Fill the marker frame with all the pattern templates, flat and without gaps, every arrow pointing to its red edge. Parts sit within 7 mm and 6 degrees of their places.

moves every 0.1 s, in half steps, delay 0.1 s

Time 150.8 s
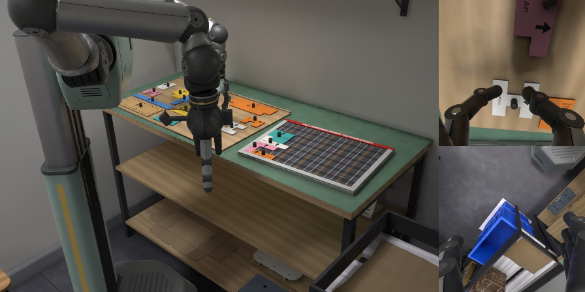C529 R488636471501600500499500600126t500425645i523574647m500574647r477574647e414545465 L488701693499600499565501576025t500522645i523398629m500480646r477397629e440599735

L437500613501448501500
L438498612501448501500
L437498610500448500500e399500508
L435500612501446499500e404504501
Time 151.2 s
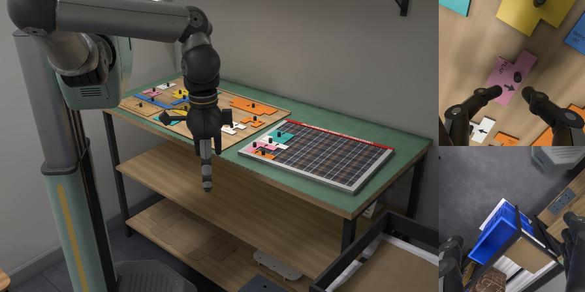C529 R488636471501600500499500600126t500425645i523574647m500574647r477574647e414545465 L474701717499600499530502595025t500522645i523398629m500480646r477397629e416598741

L435500612503446500500e414506497
L437498613501448501500e427504493
L437500613500448500500
L437500610500448500500
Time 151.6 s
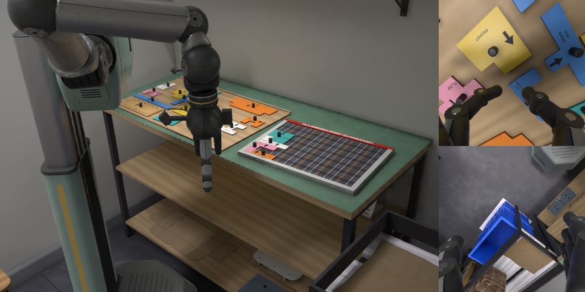C529 R487636471501600500499500600126t500425645i523574647m500574647r477574647e414545466 L460701742500600499489501599025t500522645i523398629m500480646r477397629e396599740

L435500612501448501500
L437498610503448500500e473502495
L435498612503446500500e483504497
L435498612501448501500e499502499
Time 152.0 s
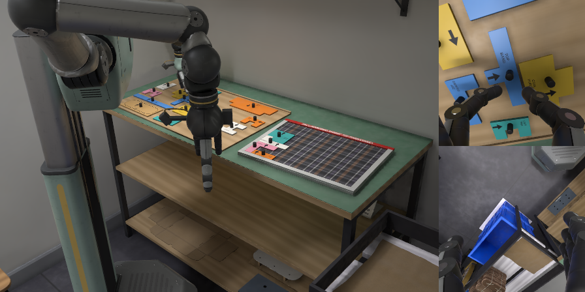C529 R488636471501600500499500600126t500425645i523574647m500574647r477574647e414545466 L446701767500600499451501587025t500522645i523398629m500480646r477397629e386599739

L435500614501448501500e513504502
L437500613501448501500
L440498605503450500500
L447498589503458500500
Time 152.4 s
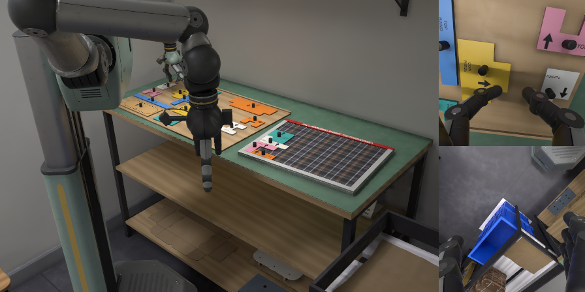C529 R488636471501600500499500600126t500425645i523574647m500574647r477574647e414545466 L432701791500600498421501561025t500522645i523398629m500480646r477397629e389600739

L456506570501466501500
L472514546501478501500
L484514526503488500500
hold
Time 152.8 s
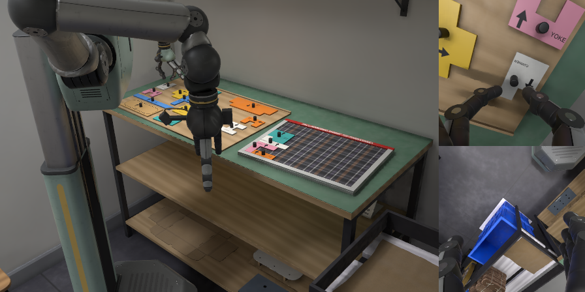C529 R488636471501600500499500600126t500425645i523574647m500574647r477574647e414545466 L425703805500600499409501542025t500522645i523398629m500480646r477397629e401600741

L494500500
hold
L499498499
L500502497
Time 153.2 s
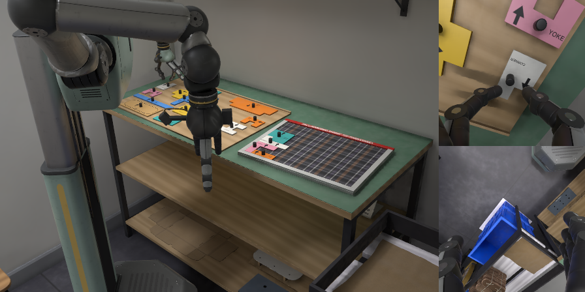C529 R487636471501600500499500600126t500425645i523574647m500574647r477574647e414545466 L424704806500600500409500541025t500522645i523398629m500480646r477397629e401601741

L500508492
L499516490
L497522494
L497522497
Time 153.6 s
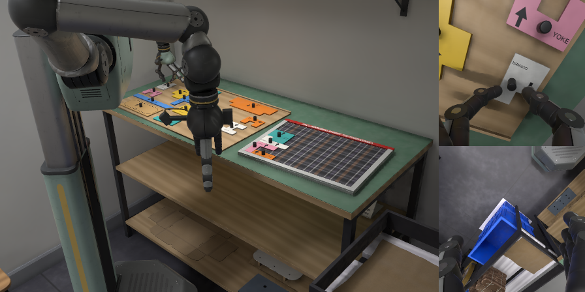C529 R488636471501600500499500600126t500425645i523574647m500574647r477574647e414545466 L424707805500600500409500541025t500522645i523398629m500480646r477397629e401601741

L500516497e513496502
L499508499e508494500
hold
L497498497
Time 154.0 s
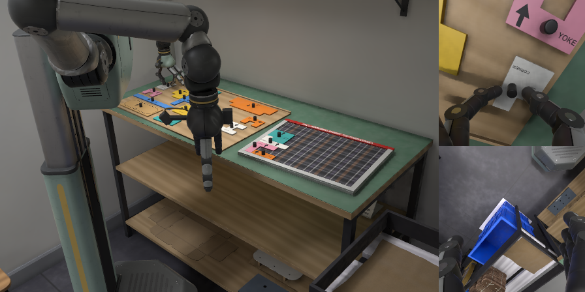C529 R488636471501600500499500600126t500425645i523574647m500574647r477574647e415545466 L424710805500600500409500541025t500522645i523398629m500480646r477397629e403600741

hold
Lt500496500m500502501
Lt500494500m500504501
hold
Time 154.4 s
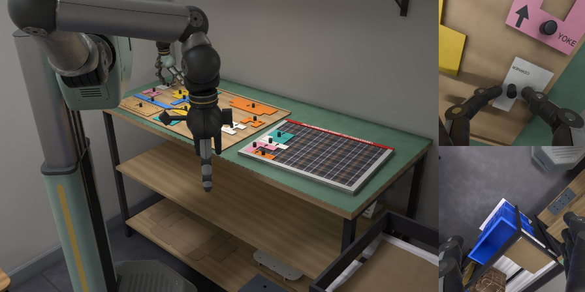C529 R488636471501600500499500600126t500425645i523574647m500574647r477574647e414545466 L424710805500600500409500541023t500521645i523398629m500480647r477397629e403600741

Lt500494500m500506500
Lt500494500m500506500
Lt500494500m500506500
Lt500497500m500503500
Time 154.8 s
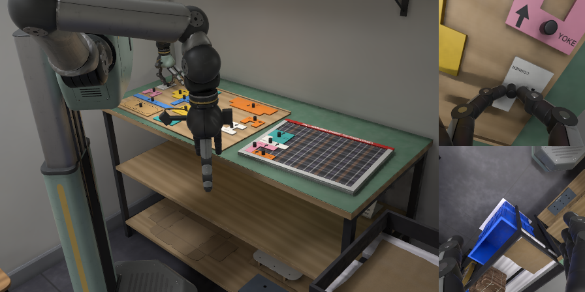C529 R488636471501600500499500600126t500425645i523574647m500574647r477574647e414545466 L424710805500600500409500541012t500515645i523398629m500486647r477397629e403600741

Lt500492496i500502502m500514494r500501501
Lt500484492i500505504m500526486r500504504
Lt500477487i500506505m500535478r500507506
L499494499t500478488i500506505m500533479r500507506
L499486499i500506505m500534480r500506505
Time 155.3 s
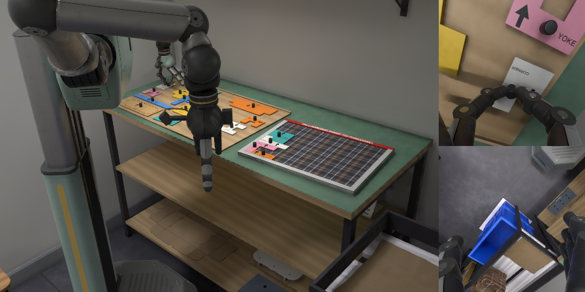C529 R488636471501600500499500600126t500425645i523574647m500574647r477574647e414545466 L424710805500600500409500541007t500513645i523402632m500488647r477400632e403600741

L499474499t500479489i500507505r500506505
L499462499i500507505r500506504
L497456500i500507504r500505503
L497456500i500507504r500504502
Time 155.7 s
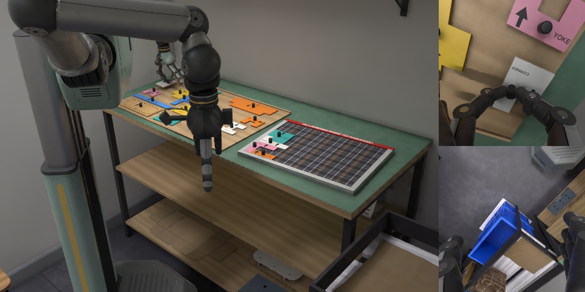C529 R488636471501600500499500600126t500425645i523574647m500574647r477574647e414545466 L424706805500600500409500541007t500512644i523409638m500488646r477408638e401599741

L499466499i500507504r500505503
Li500507504r500506504
Li500506503r500506504
L499498499
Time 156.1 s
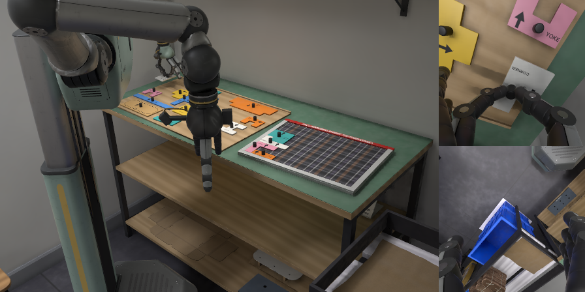C529 R488636471501600500499500600126t500425645i523574647m500574647r477574647e414545466 L424699804500600500409500541007t500512644i523417643m500488647r477414641e398598741

Li500503501r500501500
B503499500
B510494500
Li500501500r500502501 B521487501
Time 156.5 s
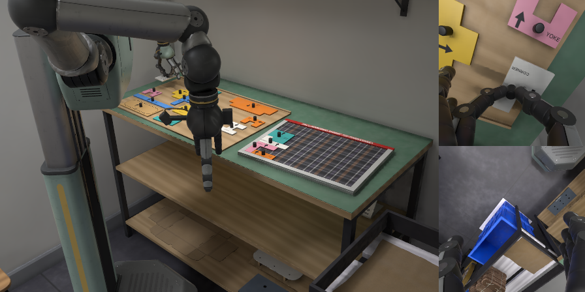C529 R488635471501600500499500600126t500425645i523574647m500574647r477574647e415545466 L424699804500600500409501541007t500512644i523422645m500488647r477418644e399598741

B532481502
B541476502
B548472502
B553469503
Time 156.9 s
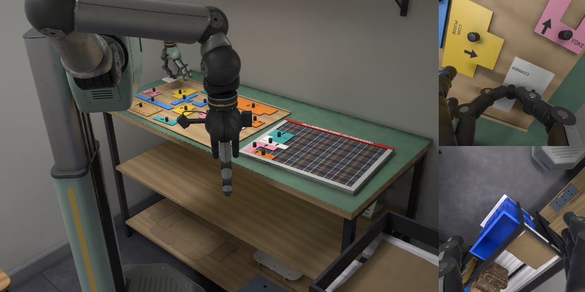C529 R500635464501600500499500600126t500425645i523574647m500574647r477574647e428545458 L436699797501600500409501540007t500512644i523423645m500488647r477419644e410598733

B554469503
B552470503
B550471503
B545474503
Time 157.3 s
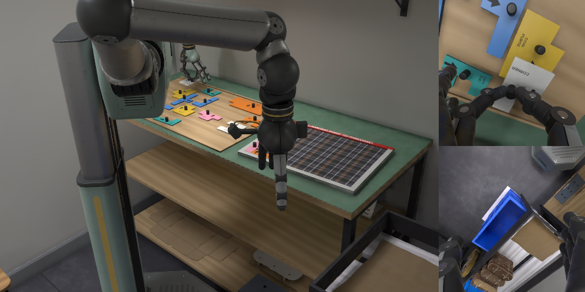C529 R526636451500600500498500600126t500425645i523574647m500574647r477574647e453545445 L458699784500600500408500540007t500512644i523423645m500488647r477420644e433598720

B537478502
B528484501
B518490501
hold
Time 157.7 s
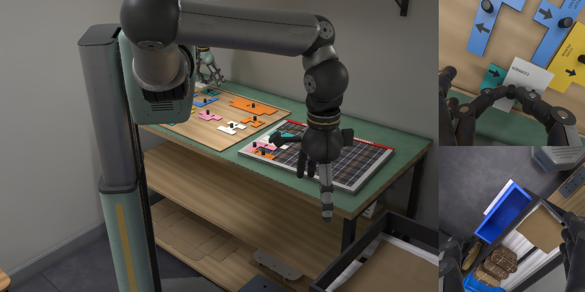C529 R544636442500600500498500600126t500425645i523574647m500574647r477574647e470545436 L474699775500600500408500539007t500512644i523423645m500488647r477420644e449598711

L493502504
hold
hold
hold
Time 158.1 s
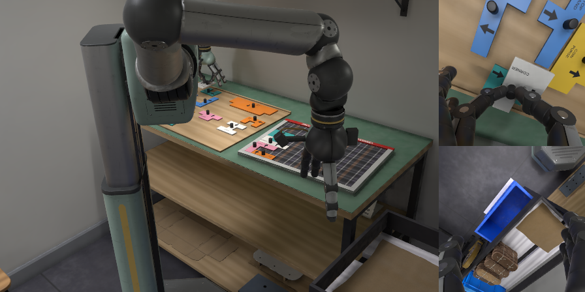C529 R544635442501600500497500600126t500425645i523574647m500574647r477574647e472545435 L474699775501600500408501539007t500512644i523423645m500488646r477420644e450598710

hold
hold
hold
hold
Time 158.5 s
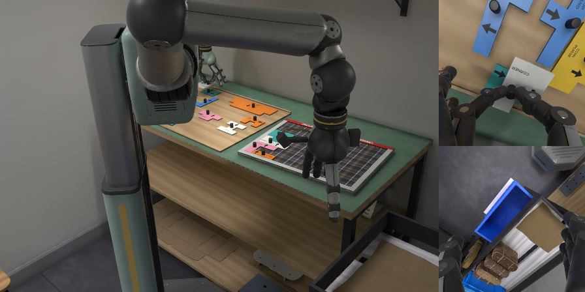C529 R546636442500600500497500600126t500425645i523574647m500574647r477574647e473545435 L475699774500600500408500539007t500512644i523423645m500488647r477420644e451598710

hold
L506492486
L518486469
L530488447
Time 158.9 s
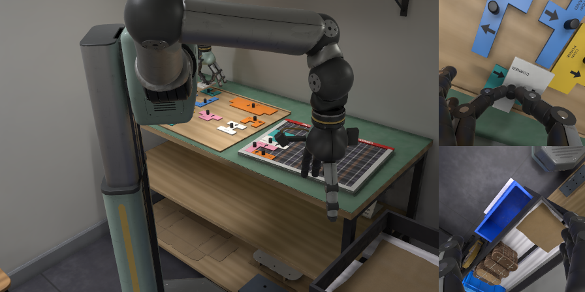C529 R545635442501600500497500600126t500425645i523574647m500574647r477574647e472545435 L475699774500600500408501539007t500512644i523423645m500488647r477420644e449598710

L541494427
L552496409499498499500
L560498395
L565498391e478508494
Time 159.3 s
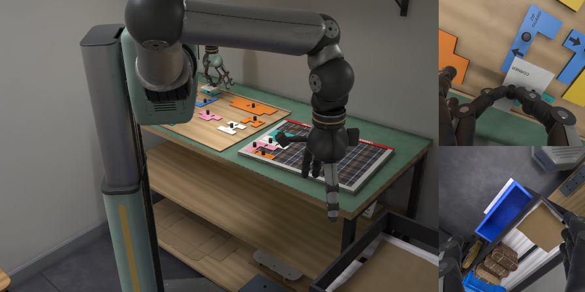C529 R545636442501600500497500600126t500425645i523574647m500574647r477574647e472545435 L484698759500600500408500538007t500512644i523423645m500488646r477420644e440597708

Re500500500 L565498388499500499500e487512495
L563496390497498497500e501510501
L565496388e515502505
L562500388e525504506
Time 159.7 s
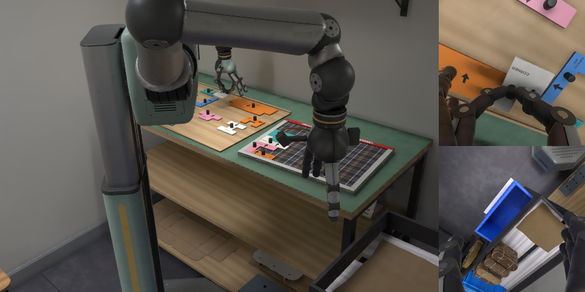C529 R546635442501600500497500600126t500425645i523574647m500574647r477574647e472544436 L499697736501600500407501538007t500512644i523423645m500488646r477420644e437598707

L562498391e535506508
L563498393
L563498393499498499500
L562498391
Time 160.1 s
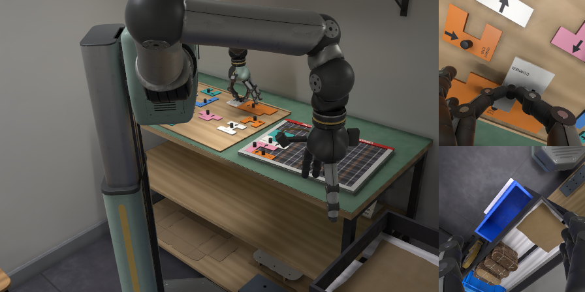C529 R545636442501600500497500600126t500425645i523574647m500574647r477574647e472545435 L514697712501600500407501537007t500512644i523423645m500488646r477420644e445599709

L562498391
L562498391496500498500
L561498393
L561498393
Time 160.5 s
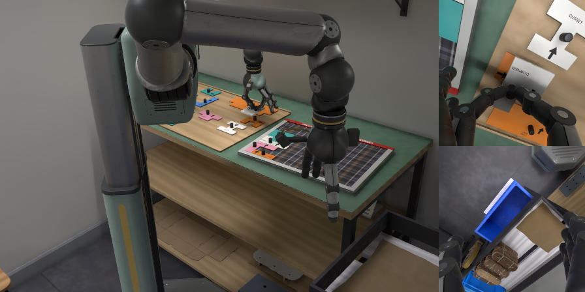C529 R545636442501600500497500600126t500425645i523574647m500574647r477574647e472545435 L528698688502600499407502537007t500512644i523423645m500488647r477420644e463598711

L562498394499498499500
L563498393e619494472
L562498394
L563496393
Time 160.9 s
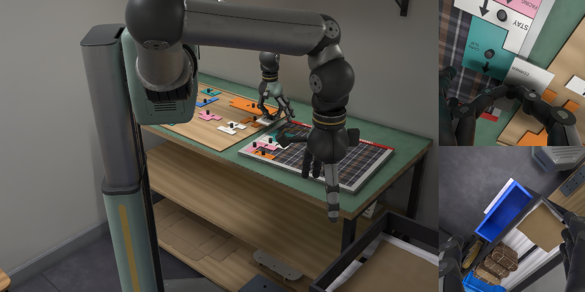C529 R545636442501600500497500600126t500425645i523574647m500574647r477574647e472545435 L542698665502600499407503536007t500512644i523423645m500488647r477420644e487598707

L562498394
L563498393
L560498395499498499500e602500425
L563498395
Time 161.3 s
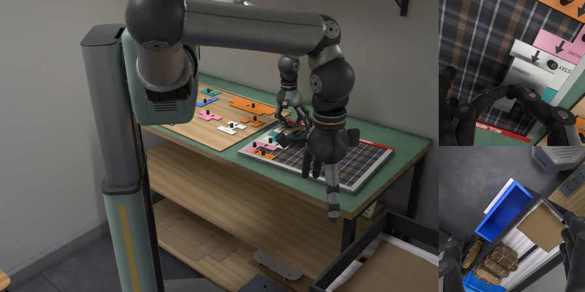C529 R546636442501600500497500600126t500425645i523574647m500574647r477574647e472545435 L557698641503600499407503536007t500512644i523423645m500488647r477420644e513598694

L563498395
L563498395
L563498395500500497500m500535479r500501500
L563498395e562502394
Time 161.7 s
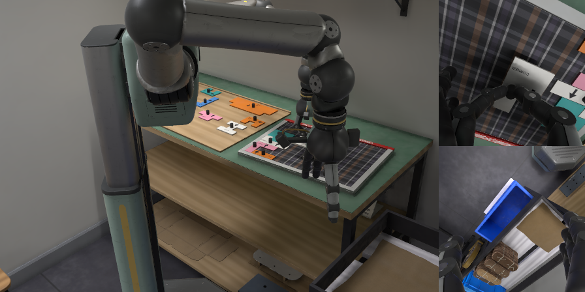C529 R545636442501600500497500600126t500425645i523574647m500574647r477574647e472545436 L572698617503600499406503535007t500512644i523423645m500488647r477420644e532599675

Re507496499 L562498397e553500391
L559498400t500479490r500502500e544506392
L553500411499498499500e532512400
L550496422e525500404
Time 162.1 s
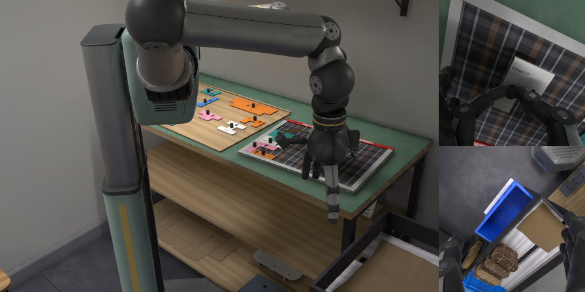C529 R545636441500600500497500600126t500425645i523574647m500574647r477574647e472545435 L586698594503600499406503535007t500512644i523423645m500488646r477421645e544600651

L540498437500500497500e516502416
L531498448
L522504459
L518510475
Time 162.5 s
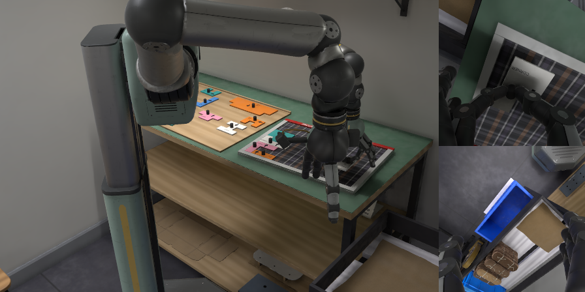C529 R545636441501600500497500600126t500425645i523574647m500574647r477574647e472545435 L595698579504600498406504534007t500512644i523423645m500488646r477423645e548601633

L510518488
L502524496
L497528500
L497526503
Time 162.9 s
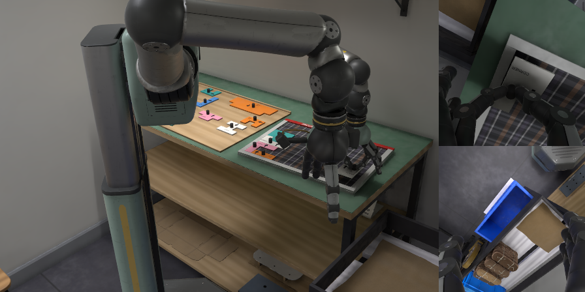C529 R545636441501600500497500600126t500425645i523574647m500574647r477574647e472545435 L598702574504600498406504534007t500512644i523423645m500488646r477423645e548604626

L499520501
L499512501
hold
L497498503499500499500
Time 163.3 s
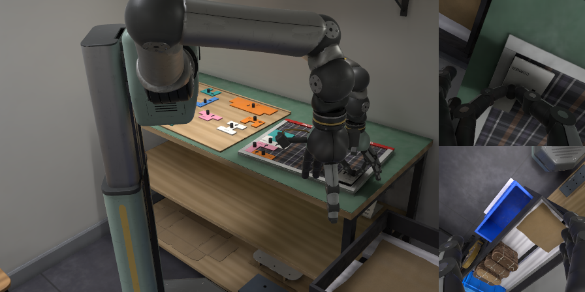C529 R545636442501600500497500600126t500425645i523574647m500574647r477574647e472545435 L598707574504600498406504534007t500512644i523423645m500488646r477423645e548607625

hold
hold
L496498501
L493498501
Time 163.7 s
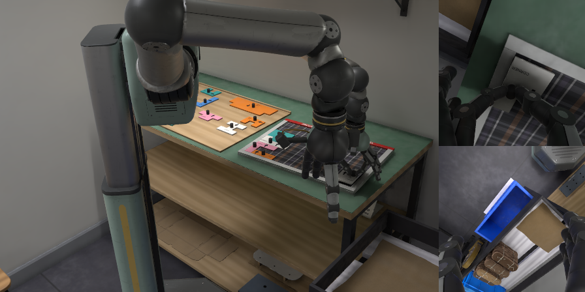C529 R545636442501600500497500600126t500425645i523574647m500574647r477574647e472545435 L598707574505600498406505534007t500512644i523423645m500488646r477423645e548607626

hold
hold
L496502501
L497506503
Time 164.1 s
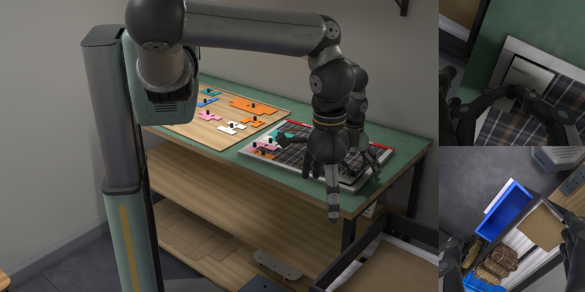C529 R545636441501600500497500600126t500425645i523574647m500574647r477574647e472545435 L597707574505600498406505534007t500512644i523423645m500488646r477423645e548607626

L497506503
L497504503
L497504500
L497502497
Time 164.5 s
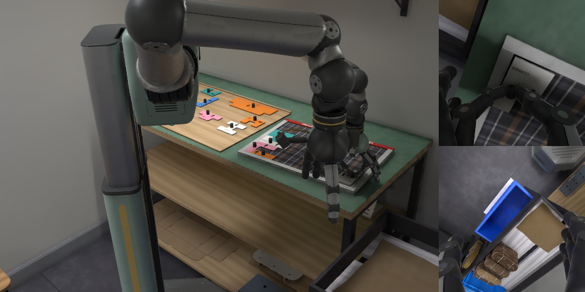C529 R545636442501600500497500600126t500425645i523574647m500574647r477574647e472545435 L597708574505600498406505534007t500512644i523423645m500488646r477423645e548608626

L497502500
L499502501
hold
hold
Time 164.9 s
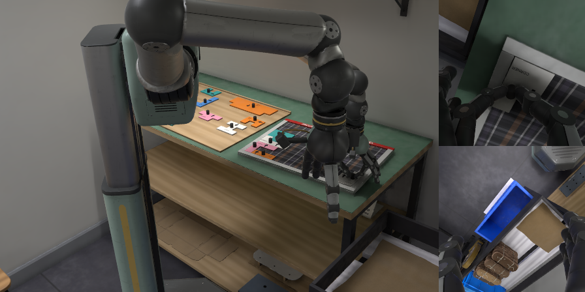C529 R545636441501600500497500600126t500425645i523574647m500574647r477574647e472545435 L597709574505600498406505534007t500512644i523423645m500488646r477423645e547608625

L496498501
hold
Lt500484493m500527486
Lt500495498m500510496
Lt500501500m500500501
Lm500499500
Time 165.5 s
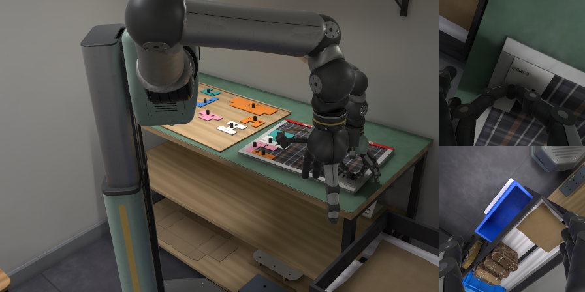C529 R545636442501600500497500600126t500425645i523574647m500574647r477574647e472545435 L597709574505600498406505534008t500513645i523423645m500487647r477423645e547608625

Lt500501500
Lm500500499
Lt500503500i500497499m500498499r500497499
Lt500507500i500490495m500494499r500490495
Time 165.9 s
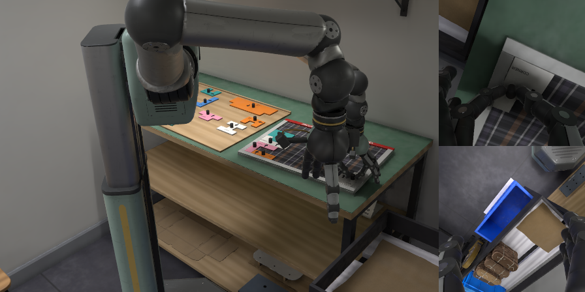C529 R545636441501600500497500600126t500425645i523574647m500574647r477574647e472545435 L597709574505600498406505534012t500515645i523423645m500485647r477423645e547608625

Lt500508499i500486492m500493499r500486493
Lt500506500i500486492m500496500r500483490
Lt500503500i500488492r500485490
Li500491494r500489492
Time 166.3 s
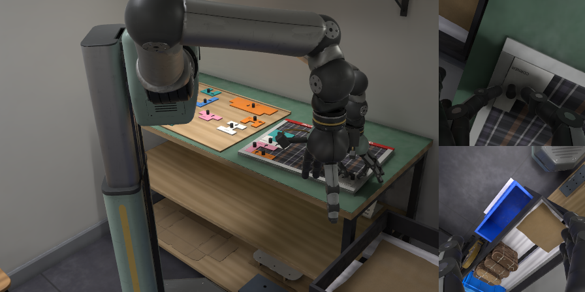C529 R545636442501600500497500600126t500425645i523574647m500574647r477574647e472545435 L597709574505600498406505534024t500521645i523410638m500479646r477410638e547608625

L497494503i500492494r500493494
L497472503i500494495
L497450506i500496496
L493456515497502500500i500497498
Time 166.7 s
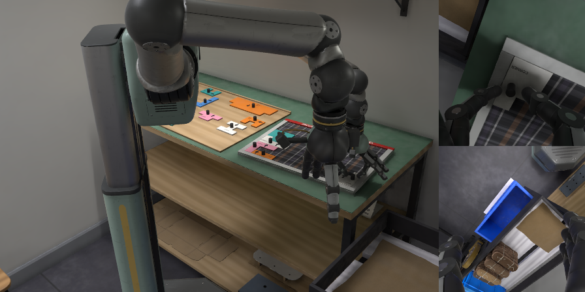C529 R546636441501600500497500600126t500425645i523574647m500574647r477574647e472545435 L597707574505600498406505534025t500522645i523400631m500479646r477399630e548607626

L485476531499504501500e499480534
L475490555500508500500e496484556
L463494574500514500500e491488578
L451498596500518503500e479492600
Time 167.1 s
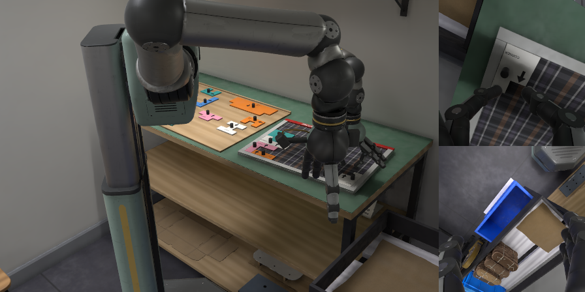C529 R545636441501600500497500600126t500425645i523574647m500574647r477574647e472545435 L595701580505600497407506537025t500522645i523397629m500479646r477398629e547602635

L445498608500520503500e471488605
L438500612501522501500
L437498610500522500500
L434500607500520503500
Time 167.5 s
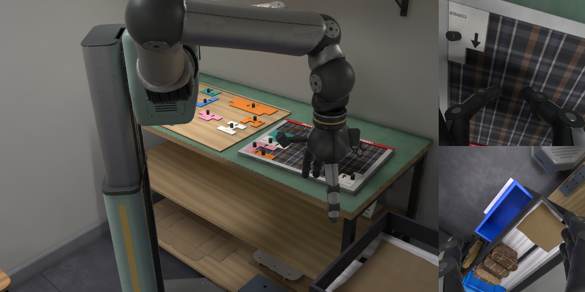C529 R546635442501600500497500600126t500425645i523574647m500574647r477574647e472545435 L583701602504600497414505551025t500522645i523397629m500479646r477398629e541599659

L434498607501520501500
L431500604501522501500e436488586
L430500603501522501500e430488580
L427498600501520501500e422490577
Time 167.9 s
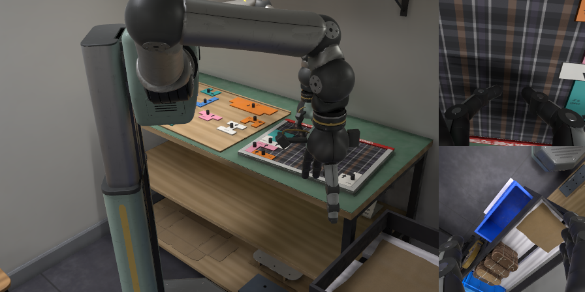C529 R545636442500600500497500600126t500425645i523574647m500574647r477574647e472545435 L569701626503600497423504564025t500522645i523397629m500479646r477398629e527598681

L424498600501520501500e415492573
L423500599501520501500
L421498597501522501500
L419500594501522501500
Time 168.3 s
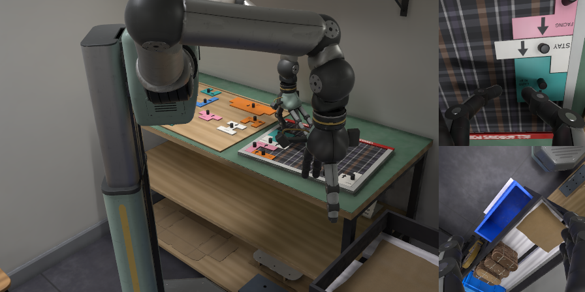C529 R545636442501600500497500600126t500425645i523574647m500574647r477574647e472545435 L553701648502600497434503575025t500522645i523397629m500479646r477398629e507596698

L416500594500520500500
L414498590500520500500
L416498586501522501500
L413500586503522500500
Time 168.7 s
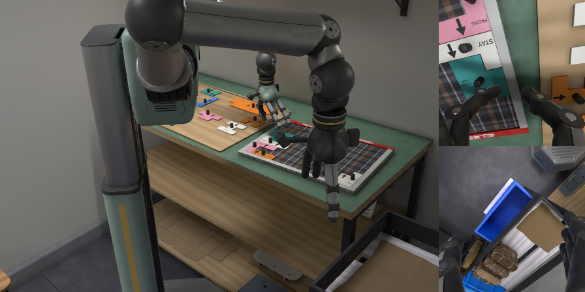C529 R545636442501600500497500600126t500425645i523574647m500574647r477574647e472545435 L534701668501600497447503585025t500522645i523397629m500479646r477398629e480598709

L412500584503520500500
L408498583503520500500
L406500578501522501500e380512484
L406500576501522501500e389498479
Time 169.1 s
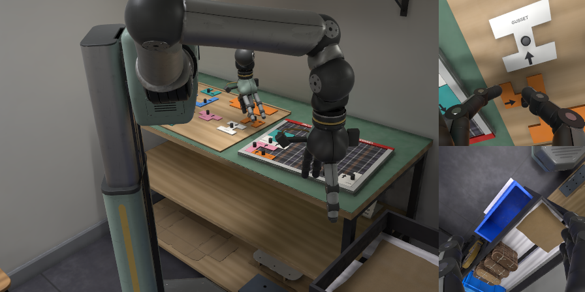C529 R545636442501600500497500600126t500425645i523574647m500574647r477574647e472545435 L515701687501600498462502592025t500522645i523397629m500479646r477398629e451600710

L405500574503522500500e399488472
L399500577503522500500e400488465
L401498573503520500500e412488463
L399498571503520500500e420484460
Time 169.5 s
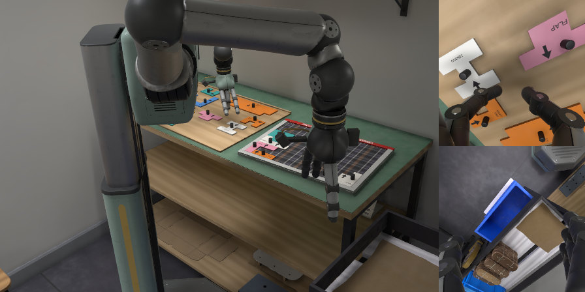C529 R545636442501600500497500600126t500425645i523574647m500574647r477574647e472545435 L493701704500600498478502597025t500522645i523397629m500479646r477398629e427599704

L398500570503522500500e430482462
L394500568503522500500e436482459
L397500563503522500500e447482462
L404500556503520500500e458480468
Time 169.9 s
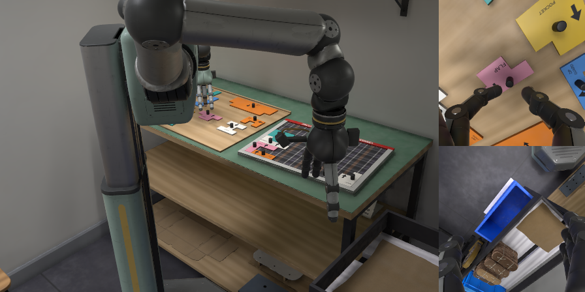C529 R545635442501600500497500600126t500425645i523574647m500574647r477574647e472545435 L471701719500600499493501600025t500522645i523397629m500479646r477398629e411595695

L421502545500516500500e474488478
L443512533500510500500
L464520520501506501500
L483512508
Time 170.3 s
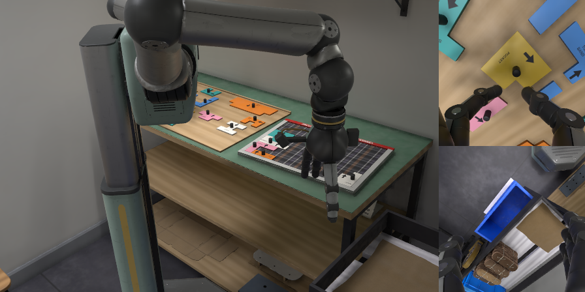C529 R545636442501600500497500600126t500425645i523574647m500574647r477574647e473545435 L453702729500600499506501600025t500522645i523397629m500480646r477398629e404592690

hold
L499500499
hold
hold
hold
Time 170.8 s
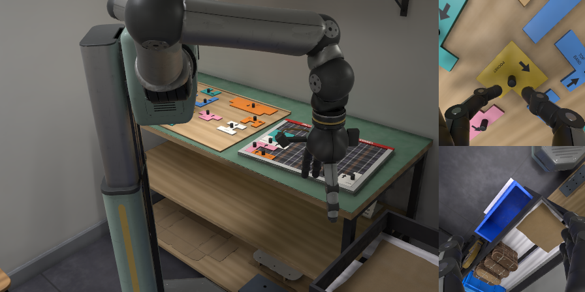C529 R545636442501600500497500600126t500425645i523574647m500574647r477574647e473545435 L451704730499600500507500600025t500522645i523397629m500480646r477398629e404593690

L501500499
L503500497
hold
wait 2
L497506500
